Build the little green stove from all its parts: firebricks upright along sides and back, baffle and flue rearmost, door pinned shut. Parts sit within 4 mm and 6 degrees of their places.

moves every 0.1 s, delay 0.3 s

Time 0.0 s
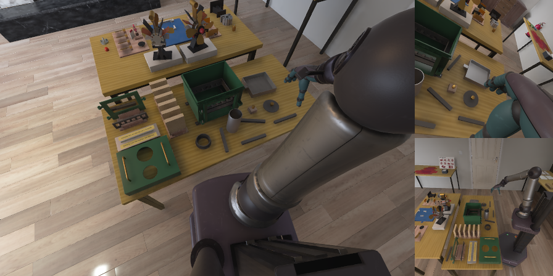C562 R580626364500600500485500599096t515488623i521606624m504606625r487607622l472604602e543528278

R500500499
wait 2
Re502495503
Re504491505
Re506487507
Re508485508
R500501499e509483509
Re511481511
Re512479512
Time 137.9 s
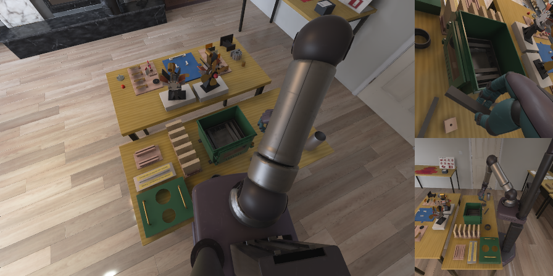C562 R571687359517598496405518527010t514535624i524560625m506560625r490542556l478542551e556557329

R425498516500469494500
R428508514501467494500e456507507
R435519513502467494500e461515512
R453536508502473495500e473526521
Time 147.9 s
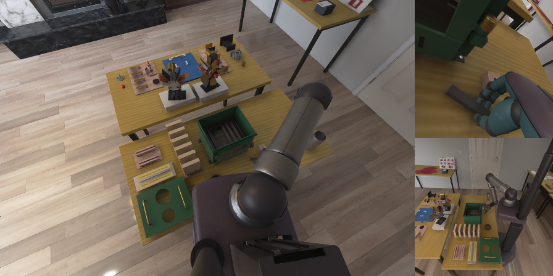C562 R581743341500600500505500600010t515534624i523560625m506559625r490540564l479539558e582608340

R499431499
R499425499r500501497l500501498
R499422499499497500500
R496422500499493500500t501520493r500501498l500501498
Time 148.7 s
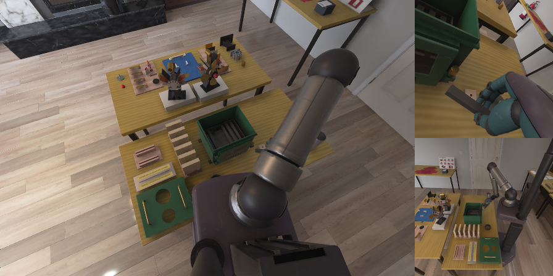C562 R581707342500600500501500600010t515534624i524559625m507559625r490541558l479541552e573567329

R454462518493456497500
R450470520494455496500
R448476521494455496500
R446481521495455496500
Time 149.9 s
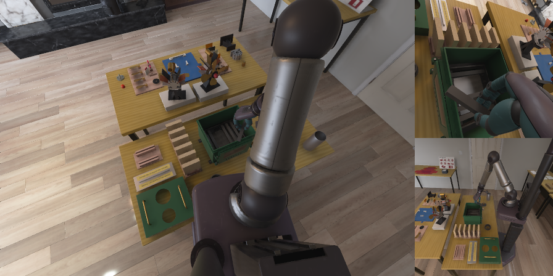C562 R540680358519598494406520529010t515534624i524559625m507559625r490542556l478542551e539546321

R469539510502464495500
R481553506502473497500e487540536
R491564502501484498500e497547539
R497566499e504550538
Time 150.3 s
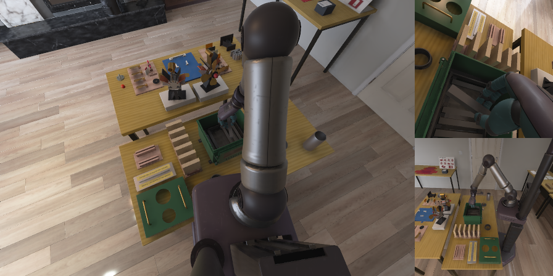C562 R525684364527596505406527482010t515534624i524559625m505559625r490543556l478542551e527551326

R500558498e506544531
R501545498e506536523
R500527498e504523514
Re502512507
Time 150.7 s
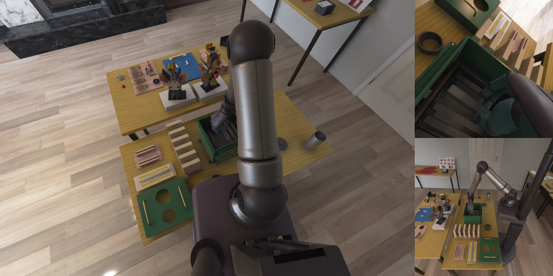C562 R520702366528595512413531461010t515534624i524559625m505559625r490543556l478542551e524564337

hold
hold
hold
R501501500500498499500
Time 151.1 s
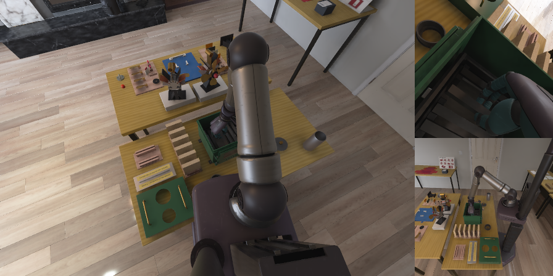C562 R520714365528595513414531460010t515534624i524559625m505559625r490543556l478542551e525573343

R501503500500496499500
R501506499500495499500
R501509499500496499500
R501511499
R501511499
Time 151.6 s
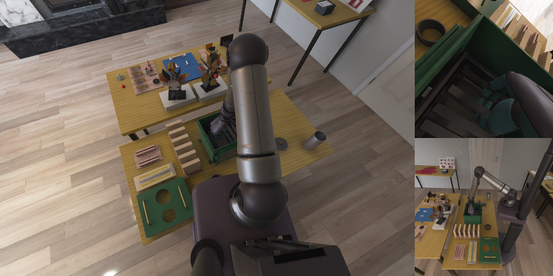C562 R520715366528595513414531459010t515534624i524559625m505559625r490543556l478542551e525574344

R501508499
Rt501519493i498491497
hold
R500499499
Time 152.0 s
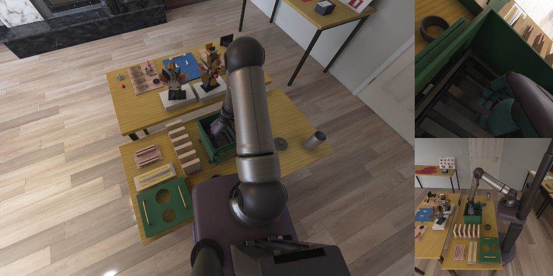C562 R521718366529595514416532456010t515534624i524559625m505559625r490543556l478542551e524577345

hold
hold
Rt500510497i499495498m500494497
Rt499500500i500499500m500499500
Rt500498500i500502500m500502500
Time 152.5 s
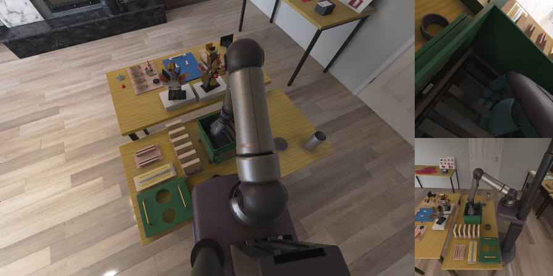C562 R521719366529595514416532456010t515534624i523560625m505559625r490543556l478542551e524578346

R501497499t500497500i500504500m500504500
R501492499
R500486499i500501500
R498477498t500499500m500502500r500499502l500499501
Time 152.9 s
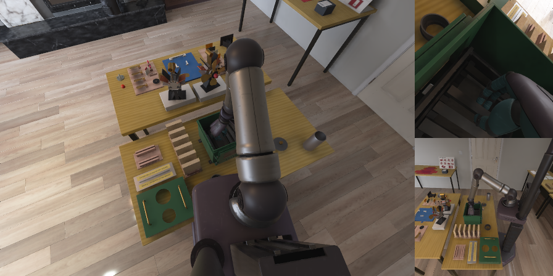C562 R521719366529595514416532456015t515531625i523562625m505561625r490543556l478542551e524578345

R496467497i501500500r500497503l501497503e494474485
R496454497m501501500r500498506l501498505e494464478
R497443498i500501500r500499504e494457471
R499437498r500500503l500500502e494455467
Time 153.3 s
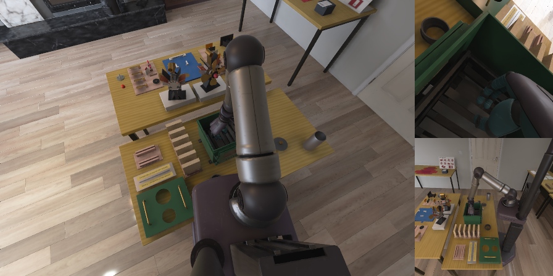C562 R520715365529595514416532456018t515530625i523563625m505563625r490542557l478541551e523575344

R500438499r500500502l500500502e494458465
R501448499499500500500r500500502e496466470
R501460499r500500502
R501475499r500500502l501500502
